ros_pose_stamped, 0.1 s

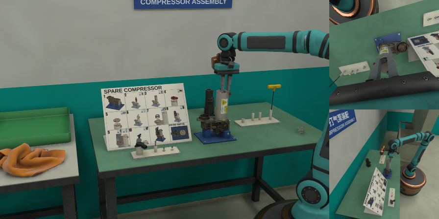R 499 193 1006, 0 1 -100, 18 98 1, 18. Camera -814 1163 1444, 85 -42 -32, -44 -90 0
pose: {position: {x: 0.4989, y: 0.1925, z: 1.0064}, orientation: {x: 0.089, y: 0.996, z: 0.005, w: 0.001}}
gripper: {position: 0.0183}

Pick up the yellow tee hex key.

pose: {position: {x: 0.5022, y: 0.1775, z: 1.0333}, orientation: {x: 0.119, y: 0.993, z: 0.005, w: 0.001}}
